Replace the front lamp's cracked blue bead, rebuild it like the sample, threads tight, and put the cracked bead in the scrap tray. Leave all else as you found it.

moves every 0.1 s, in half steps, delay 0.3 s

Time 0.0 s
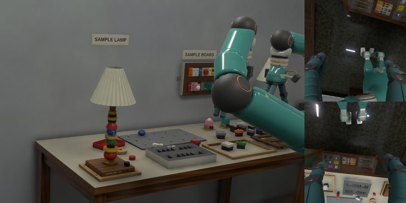C511 R610574627501600500428500431126t500425646i512574647m488574647e666528674 L566564570501600501572499569126t500575645i512426647m488426647e549542507

hold
R500496500e495506504 L500496500
R501484498e486512509 L501484498e502484497
R501468498502500501500e481508509 L501470498e505470496
R500456500e482498504 L501456498502500501500e503462500
R501446498e483488500 L501446498e502458504
R501446498e490478497 L501448498e504454501
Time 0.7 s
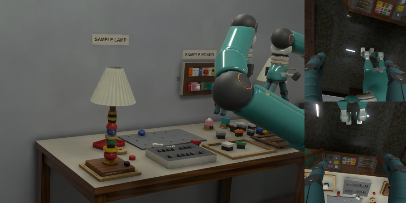C511 R610571627501600500428500431126t500425646i512574647m488574647e665529674 L566562569501600501572499569126t500575645i512426647m488426647e549541507

R501456498502500501500e496472495 L503456500e504456498
R501458498e499470494 L503458500502500501500e504456498
R501454498e500466493 L501454498e505454496
R501452498e503464490 L501452498e508450496
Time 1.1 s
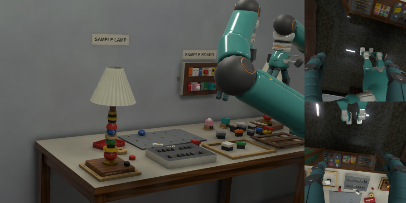C511 R610560627500600501428500431126t500425646i512574647m488574647e661527674 L566551569500600502572499569126t500575645i512426647m488426647e550532507

R501454498e506464489 L501456498e508454496
R500462500e506468489 L500462500e507460498
R500466500e506472489 L500464500e505464496
R498464499e508472486 L500464500e507464498
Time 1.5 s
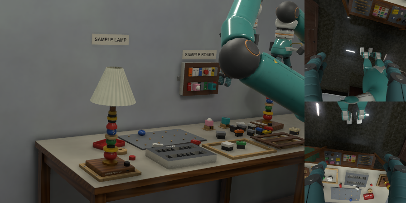C511 R610550626499600501428500431126t500425646i512574647m488574647e662519673 L567540569499600502572499569126t500575645i512426647m488426647e551522506

R497466500e509474484 L499466502e507464498
R498476503e512482484 L498476503e511464496
R496490505498500499500e510494487 L496490505498500499500e511470496
R495504506497500498500e499510494 L494502505497500498500
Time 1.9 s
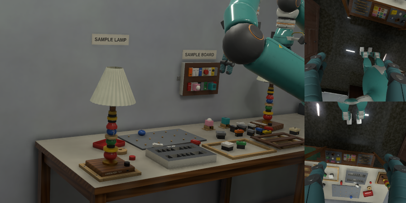C511 R610541626500600501428500431126t500425646i512574647m488574647e663512670 L567532569499600502572499569126t500575645i512426647m488426647e553513505

Re493518502 L495508504
R497502500
hold
hold
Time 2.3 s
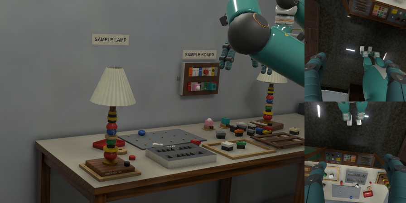C511 R610540627501600499428500431126t500425646i512574647m488574647e664511667 L566531570501600500572499569126t500575645i512426647m488426647e555507505

L501498498
hold
hold
hold
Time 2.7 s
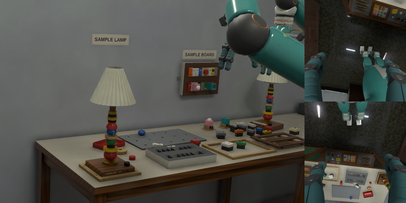C511 R610540627501600500428500431126t500425646i512574647m488574647e664512667 L566530570501600501572499569126t500575645i512426647m488426647e554508505

hold
hold
R500484500e508478496
R500472500e514462491
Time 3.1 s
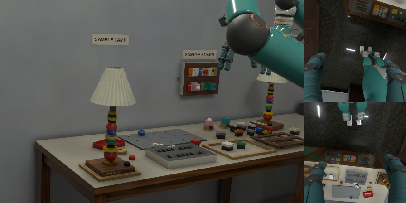C511 R609540627501600500428500431126t500425646i512574647m488574647e664512667 L566531570501600501572499569126t500575645i512426647m488426647e554508505

R501468498e513462490
R501472498e510468490
R500486500
R500492500
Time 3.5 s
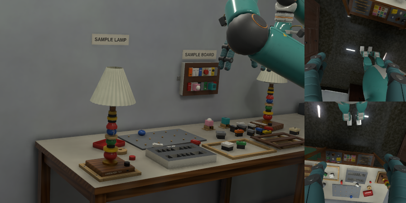C511 R610536627501600500428500431126t500425646i512574647m488574647e665508667 L566530570500600501572499569126t500575645i512426647m488426647e554508505

hold
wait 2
B504502500
B511504500
B519507500
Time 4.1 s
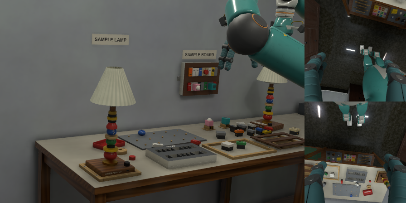C511 R610534627501600500428500431126t500425646i512574647m488574647e666504665 L566530570501600501572499569126t500575645i512426647m488426647e554508505

B527511500
B534514500
B541516500
B547518500
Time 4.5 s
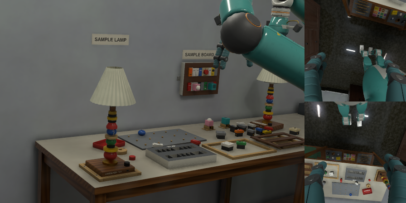C511 R605533629500600500428500431126t500425646i512574647m488574647e662504667 L561530572500600501572499569126t500575645i512426647m488426647e550508507

B552520500
B556522500
B560524500
B562525500
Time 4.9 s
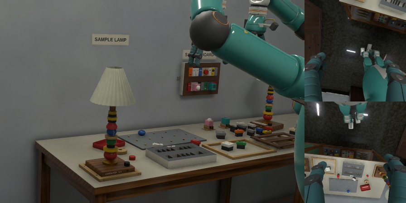C511 R586533638500600500428500431126t500425646i512574647m488574647e646504675 L542530580500600501572499569126t500575645i512426647m488426647e534508515

B564525500
B565526500
B566526500
B565525499
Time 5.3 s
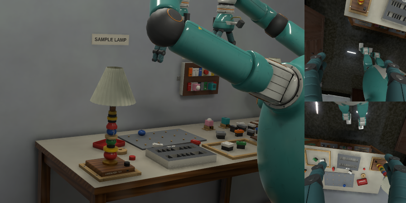C511 R560534649501600500428500431126t500425646i512574647m488574647e620504686 L516530592500600501572499569126t500575645i512426647m488426647e508508526

B562524499
B559524500
B555522500
B551520500
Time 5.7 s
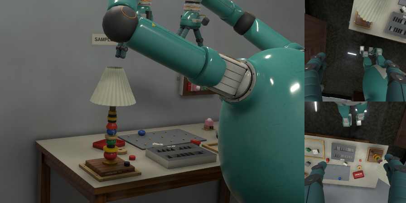C511 R532534663501600500428500431126t500425646i512574647m488574647e593504699 L488531606501600501572499569126t500575645i512426647m488426647e481508539

B546518500
B539515500
B533513500
B526510500
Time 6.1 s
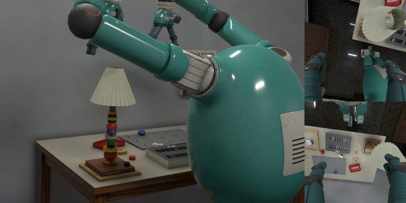C511 R512534672501600500428500431126t500425646i512574647m488574647e569504710 L468530615501600501572499569126t500575645i512426647m488426647e457508550

B518507500
B510504500
hold
hold
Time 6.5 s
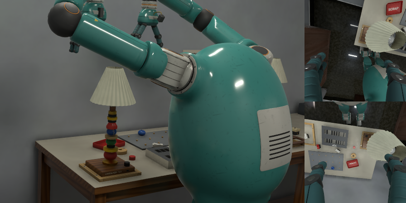C511 R497534679501600500428500431126t500425646i512574647m488574647e554504717 L453530622501600501572499569126t500575645i512426647m488426647e442508557

hold
hold
hold
hold
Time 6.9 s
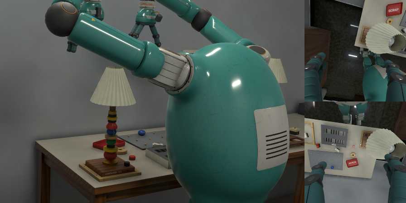C511 R495533680501600500428500431126t500425646i512574647m488574647e552504718 L451530623501600501572499569126t500575645i512426647m488426647e440508558

hold
hold
R500500500 L500500500
hold
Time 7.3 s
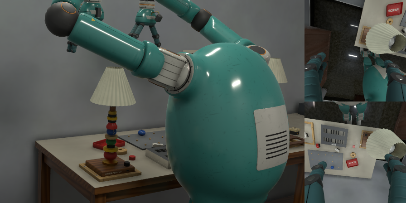C511 R495534680501600500428500431126t500425646i512574647m488574647e552504718 L451530623501600501572499569126t500575645i512426647m488426647e440508558

hold
hold
hold
hold
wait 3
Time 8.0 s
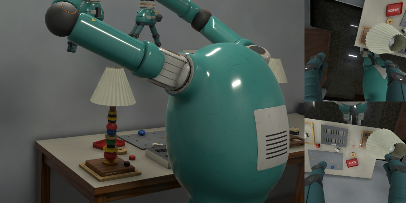C511 R495534680501600500428500431126t500425646i512574647m488574647e552504718 L451530623501600501572499569126t500575645i512426647m488426647e440508558

R511510508500524500500t500506500i500494500m500494500e524484508 L506500515499512502500t500493500i500507500m500507500
R524520518500548500500t500512500i500488500m500488500e549466514 L510500530498526503500t500488500i500512500m500512500
R532526524500564500500i500489500m500489500e559468518 L513500540496532505500t500488500i500512500m500512500e493490547
R534528525499574502500t500510499i500490499m500490499e552484521 L513500542496534505500t500491500i500511500m500511500e497486548
R524520518499578502500t500507500i500489500m500489500e539490514 L513498542496536505500t500493500i500511500m500511500e499482544
R514514511500580500500t500506500i500489500m500489500e528486506 L515500541498536506500t500495500i500511500m500511500e506482542
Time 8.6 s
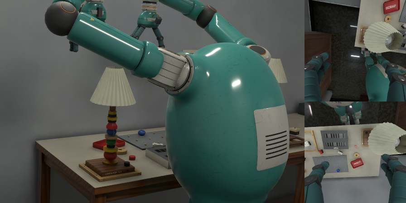C511 R497536682501600500417501444120t500431646i512568647m488568647e557500720 L452530626499600500578501562119t500569646i512433647m488433647e439507562

R513514510498578499500t500506500i500488500m500488500e525488503 L515502541498536506500t500495500i500511500m500511500e507478538
R516514512499576502500t500506500i500489500m500489500 L513502542498534506500t500494500i500511500m500511500e508478536
R521516515500576500500t500507500i500489500m500489500 L513500542498534506500t500492500i500511500m500511500e511476533
R524520518500580500500t500508500i500495500m500495500 L515500541498536506500t500491500i500511500m500511500e512476531
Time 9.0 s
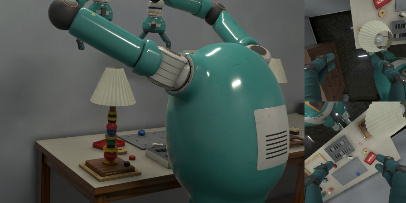C511 R503541686500600500400500506093t500442646i512553647m488553647e566497723 L455531636494600498593506536093t500558646i512448647m488448647e439504572

R526522519500584500500t500509500i500495500m500495500 L513500540501536506500t500491500i500512500m500512500e511480528
R526522519500584500500t500509500i500496500m500496500 L513500540501534506500t500491500i500512500m500512500e511482526
R524520518499582502500t500509500e532502511 L513498537501534506500t500491500i500512500m500512500e515476524
R526524519499582502500t500507499i500492499m500492499 L511502533501534506500t500491500i500513500m500513500e513480520
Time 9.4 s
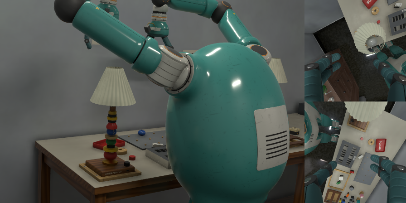C511 R508545689500600500420500560074t500451646i512542647m488542647e572495724 L458531645489599498599511510071t500549646i512460647m488460647e441499579

R524522518500576500500t500502500i500499500m500499500 L508500523501534506500t500489500i500513500m500513500e506492512
R519514514500566500500t500510499i500493499m500493499 L506500515502534507500t500488500i500506500m500506500e501500506
R511508508500540500500t500501500i500502500m500502500 L507508518502532507500t500487499i500505499m500505499e498504509
R503504502500514500500t500499500 L508520523502528504500t500487499e499504514
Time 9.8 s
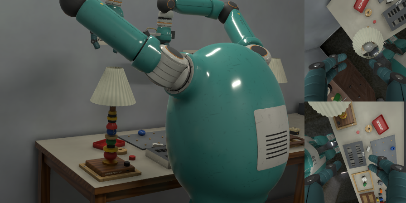C511 R513549693500600500463500593061t500460646i512538647m488538647e580495726 L460531652486599501598514488050t500540646i512473647m488473647e444495585

L506528522500524503500t500495499i500505499m500505499e494510508
L503530512502520504500t500485495i500514496m500514496
L502520504502512501500t500497500i500501500m500501500
Lt500486495i500508497m500508497
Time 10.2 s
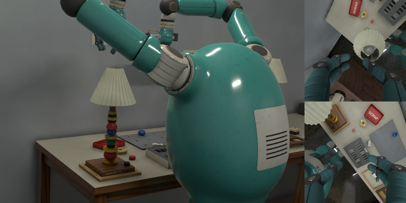C511 R516551695500600500494500600057t500462645i512537646m488537646e583493726 L462533657482598507591519463025t500524645i512481646m488481646e444495587

L500500500500500500500t500503502i500493502m500493502
Lt500503502i500495502m500495502
L500504500
L500516497
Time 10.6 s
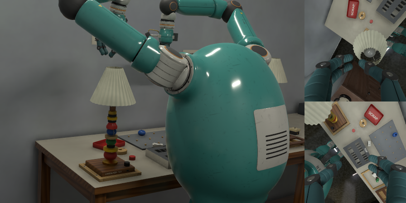C511 R515551695500600500494500600059t500461645i512537646m488537646e583494726 L462537658482598509588520457008t500514643i512488644m488488644e443497587

L501530496500498500500
L501540496500496500500
L501544498
L501538498
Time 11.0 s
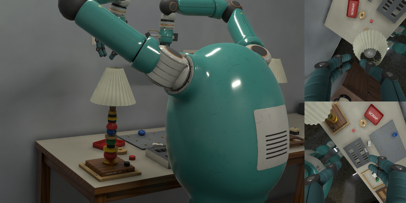C511 R515551695500600500494500600059t500461645i512537646m488537646e583494726 L462539658481598509588521457019t500519645i512483647m488483647e442497587

L501530498
L500524500
L500520500
hold
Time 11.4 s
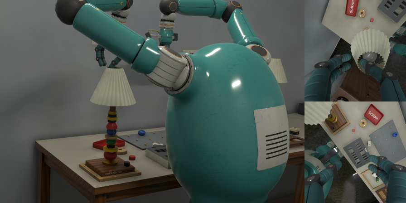C511 R515551695500600500494500600059t500461645i512537646m488537646e583494726 L462547658481598509589521458019t500519645i512483647m488483647e440500587

hold
L500500500t500496500i500505500m500505500
Lt500495500
Lt500495500i500506500m500506500
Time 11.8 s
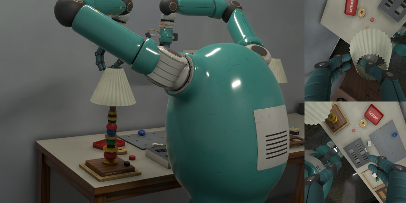C511 R515551695500600500494500600059t500461645i512537646m488537646e583494726 L462551658481598508589521459019t500519645i512483647m488483647e440502587

Lt500495500i500506500m500506500
Lt500495500i500506500m500506500
Lt500495500i500506500m500506500
Lt500495500i500506500m500506500
Lt500499500i500501500m500501500
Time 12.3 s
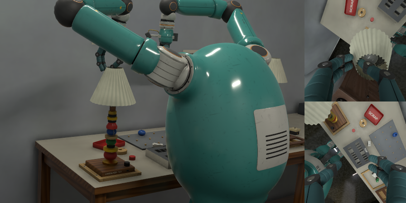C511 R515551695500600500494500600059t500461645i512537646m488537646e583494726 L462551658481598509589521458008t500513645i512488647m488488647e440502587

Lt500497498i500503498m500503498
Lt500494497i500505497m500505497
Li500504497
Lt500493497i500505498m500505498
hold
Li500504499
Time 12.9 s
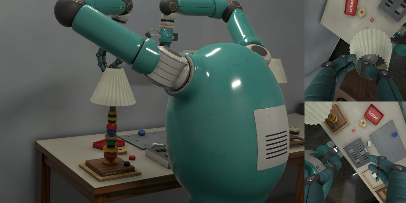C511 R515551695500600500494500600059t500461645i512537646m488537646e583494726 L462551658481598508589521458000t500509645i512494646m488493647e440502587

hold
Lt500492497i500505498m500506498
L500496500t500488494i500509496m500510496
L500492500t500487493i500510495m500511495
L500490500
L500492500t500487494
L500494500
hold
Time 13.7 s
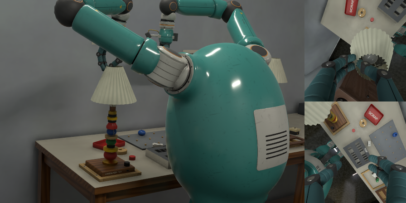C511 R515551695500600500494500600059t500461645i512537646m488537646e583494726 L462550658481598509589521458000t500508645i512494646m488494646e440502587

hold
hold
L500488500t500489495i500508497m500509496
L500472500t500490495i500507497m500508496
L502450501t500491496m500507497e513476500
